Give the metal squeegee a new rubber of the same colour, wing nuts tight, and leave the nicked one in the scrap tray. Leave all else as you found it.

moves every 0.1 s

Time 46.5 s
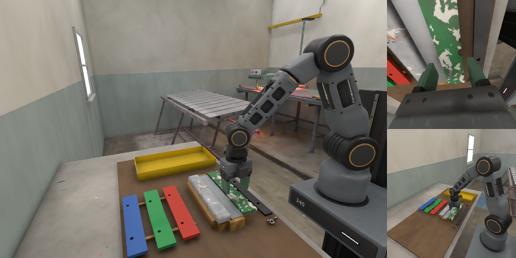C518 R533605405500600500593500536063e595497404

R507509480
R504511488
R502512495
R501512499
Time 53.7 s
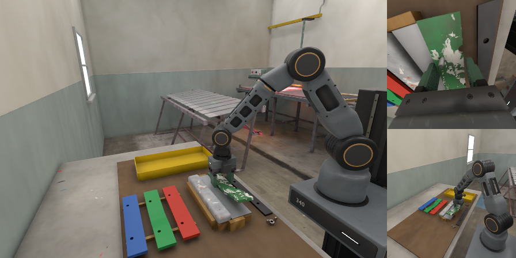C518 R525612426500600500595500530057e584503413

hold
R500500500500500500497
hold
R500500500500500500497
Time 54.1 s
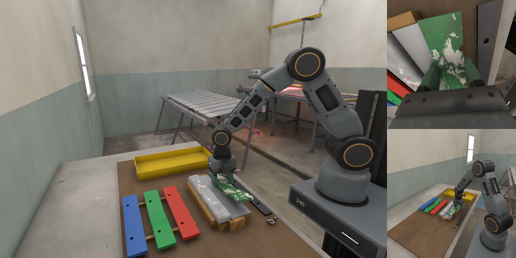C518 R525612426500600500595500530051e584503413

hold
hold
R500500500500500500497
hold
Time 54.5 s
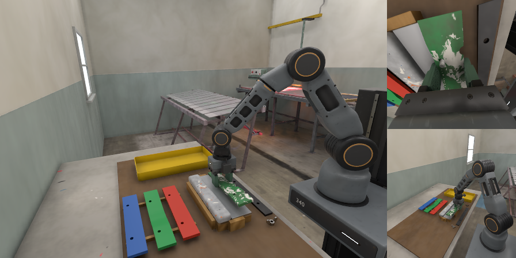C518 R525612426500600500595500530047e584503413

R500499500
R500498500
R500495500
R500492501
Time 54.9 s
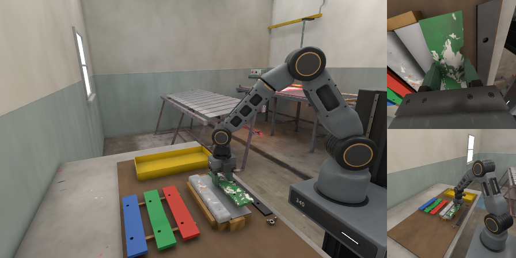C518 R525611426500600500595500530047e584503413

R500489501
R500487501
R500486501
R500487500
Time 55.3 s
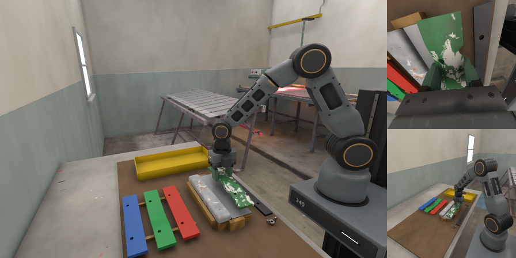C518 R525606426500600500595500530047e587501412

R500489500
R500492500
R500495500
R500497500
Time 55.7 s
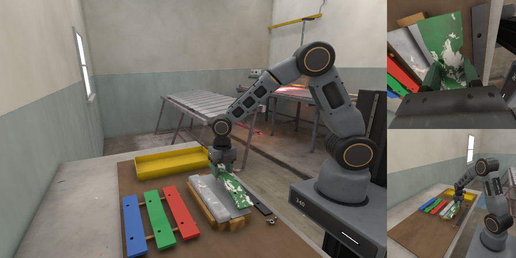C518 R525603426500600500595500530047e589500412

hold
hold
hold
R500493501
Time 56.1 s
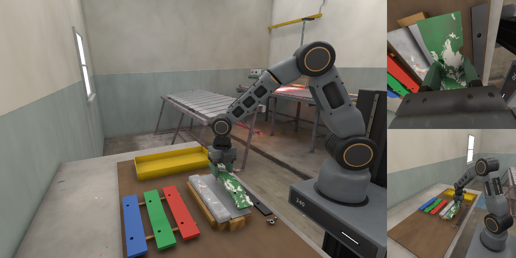C518 R525602426500600500595500530047e589500412

R499484501
R499471502
R499460503
R499453504
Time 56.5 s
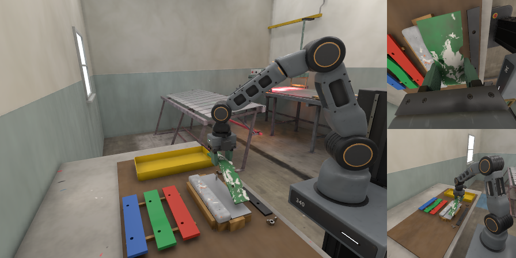C518 R524590427500600500595500530047e595497411

R498452504
R495457507500504500500
R490466511499508501500
R483480518498515503500
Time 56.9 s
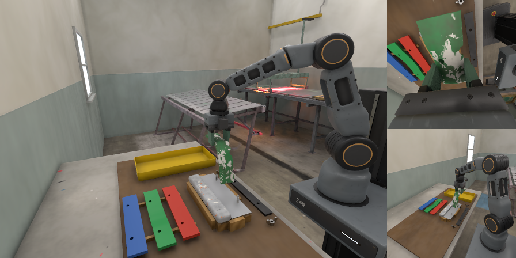C518 R522572430499600500597501524047e600495410

R478492525498522504500
R474499529497525505500
R472502530496527506500
R471504531496528505500
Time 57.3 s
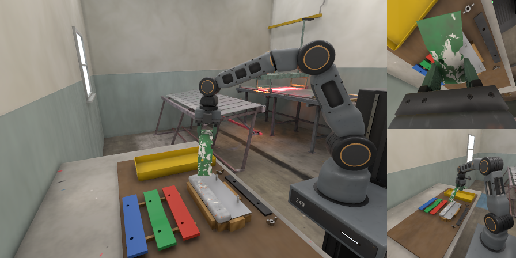C518 R510570444490599496598509482047e593499416

R471504531495528505500
R471503531495528505500
R472503531494528505500
R472503530493527505500
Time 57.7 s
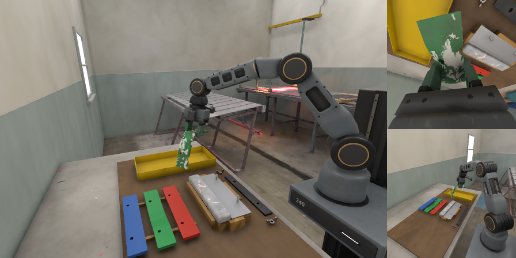C518 R497572458481598493581512442047e583506424

R471503530493527504500
R471503531492527504500
R472504530491527504500
R474506529492525504500
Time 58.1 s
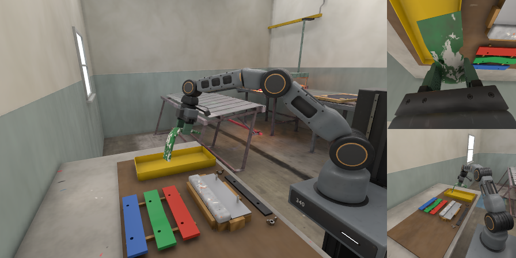C518 R485573471473596490550506414047e573518433

R475510526492522503500
R481519520494516502500
R488530514497510502500
R497536509499504500500
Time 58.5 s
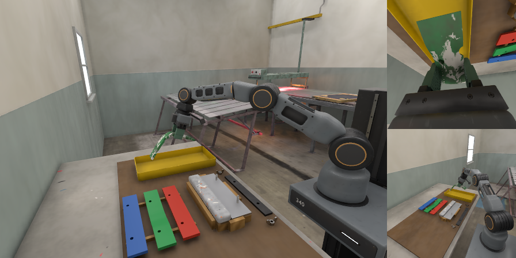C518 R478581479468594490532500405047e566531440

R504539506500501498500
R512538507502500495500
R519535507503500492500
R521533507504500491500
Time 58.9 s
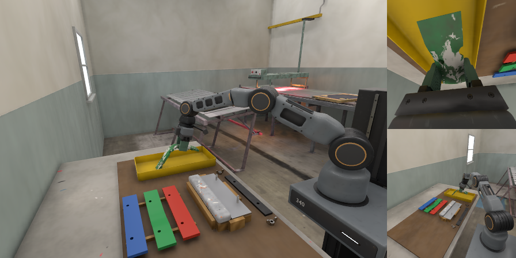C518 R483598482475596492530500405047e566534441

R520533506504500489500
R518532505504500488500
R515529504503500489500
R511525504503500491500
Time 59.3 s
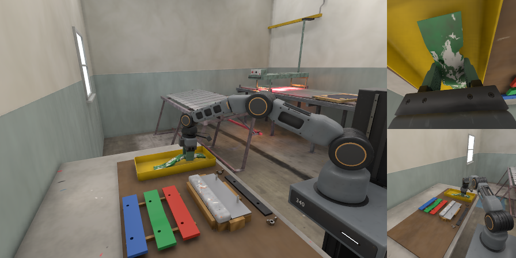C518 R491613484493600497530500405047e564539442

R508521503503499492500
R505515501502500495500
R503509500501500497500
hold
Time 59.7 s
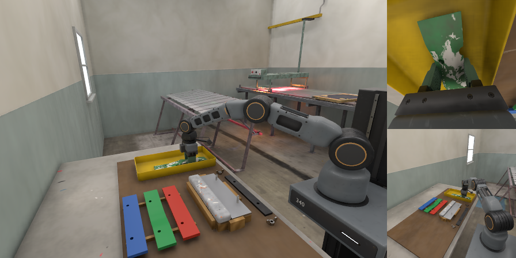C518 R493619485500600500531500405047e562543443

hold
hold
R500500500500500500513
hold
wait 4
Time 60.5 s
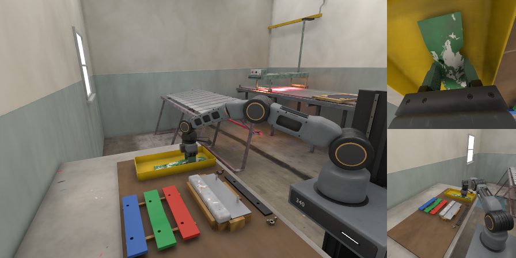C518 R493619485500600500531500405050e562543443

hold
hold
hold
hold
R500492500
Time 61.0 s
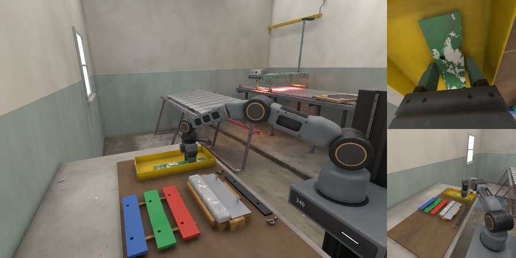C518 R493619485500600500531500405060e562543443

R500482500
R499471497500499500500
R498465492500497500500
R495470480500492500500
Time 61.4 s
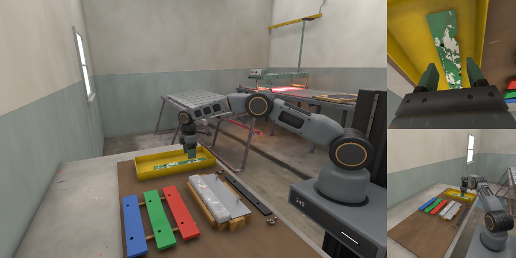C518 R493606483500600500534500406060e563538441

R491480468500487500500
R487491458500482500500
R486497452500479500500
R486500449500479500500
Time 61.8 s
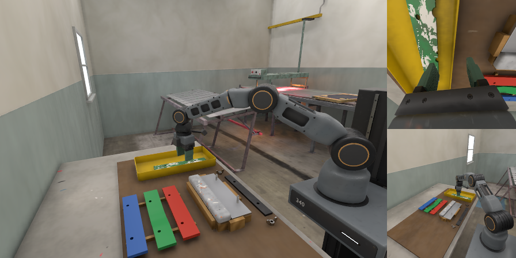C518 R488602466500600500556500417060e563531432

R486500448500479500500
R486500448499478499500
R486500448499478500500
R486500449500479500500
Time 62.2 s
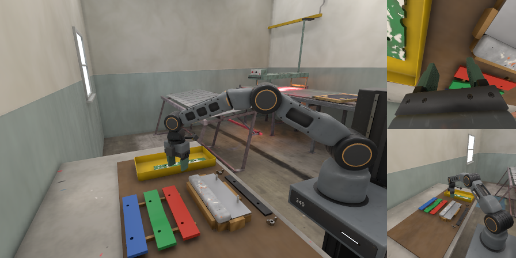C518 R481602441500600500582500443060e560529422

R486500449500479500500
R485500449500479500500
R485500449499479500500
R486500448499478500500
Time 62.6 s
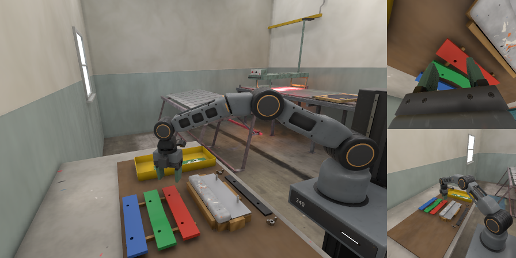C518 R474602418500600500596500472060e556532412

R486500448500478500500
R486501449500478500500
R486503452500478500500
R488508461499476500500
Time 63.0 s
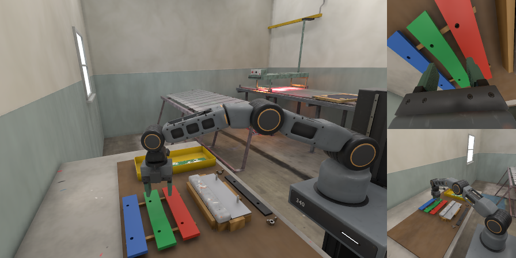C518 R468603396500600500600500506060e552540401

R492513472499475500500
R496514485500478500500
R498512494500484501500
R499507499500492501500
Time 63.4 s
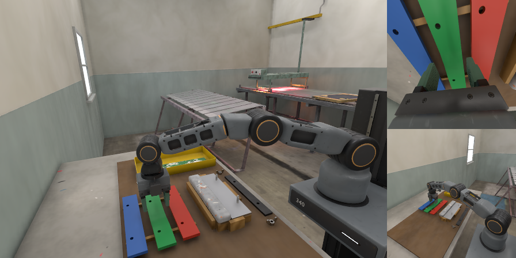C518 R466609390500600500594500535060e550547397

hold
hold
R501503500
R501507499
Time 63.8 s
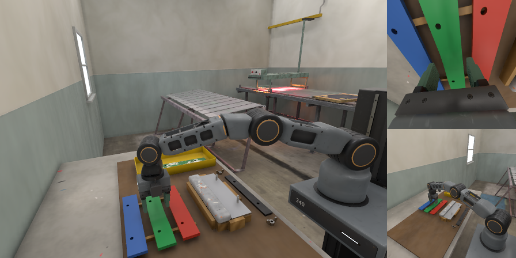C518 R467609390500600500594500535060e550547397

R501511498
R502513498
R502514499
R501514499499499500500
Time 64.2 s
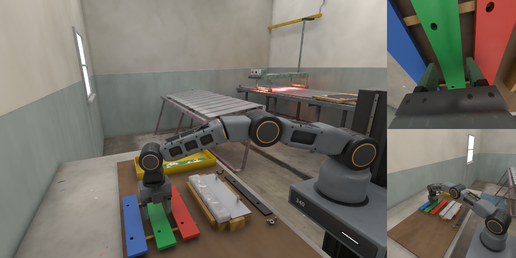C518 R467615390500600500594500535060e550547397

R500514499
R500512500
R500508500
R500505500
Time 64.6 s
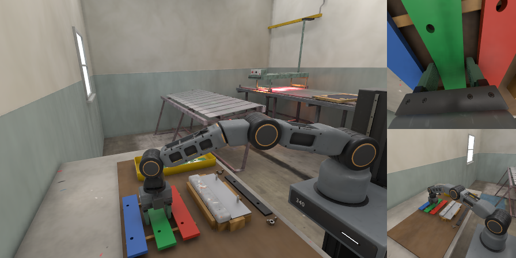C518 R467620389500600500593500536060e549550397

hold
hold
R500500500500500500497
R500500500500500500496
hold
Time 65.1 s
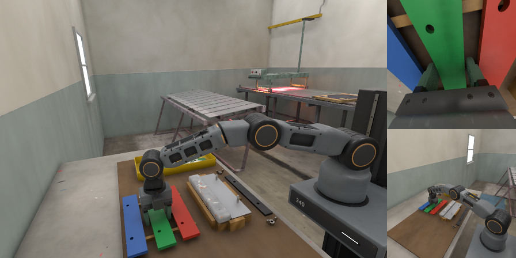C518 R467620389500600500593500536056e549550397

hold
R500500500500500500497
hold
R500500500500500500497
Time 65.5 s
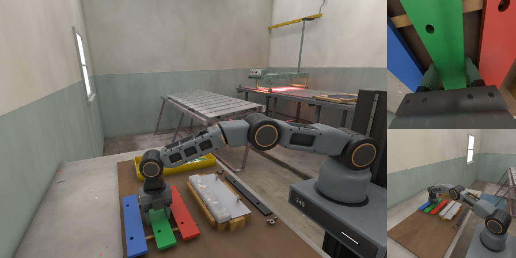C518 R467620389500600500593500536051e549550397

hold
hold
R500497500
R500493500
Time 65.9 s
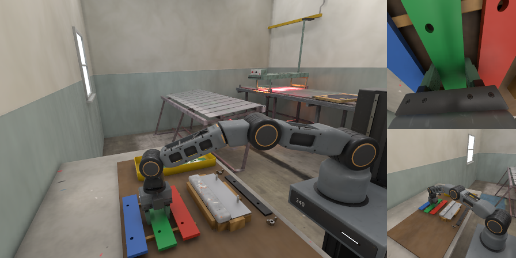C518 R467620389500600500593500536050e549550397

R500488500
R500484500
R500479500
R500479500
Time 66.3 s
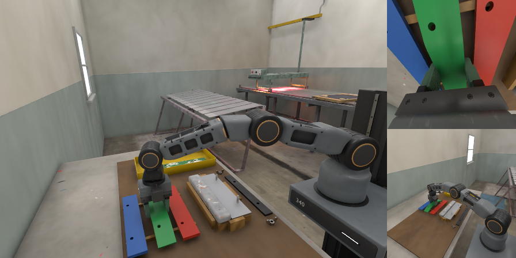C518 R467612389500600500593500536050e550547397

R500482500
R500488500
hold
hold
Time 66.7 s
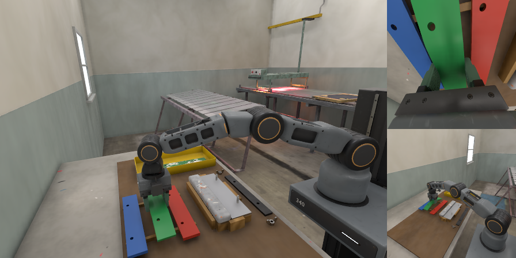C518 R467608389500600500593500536050e551545397

R500500500
hold
R501499501
R504495503
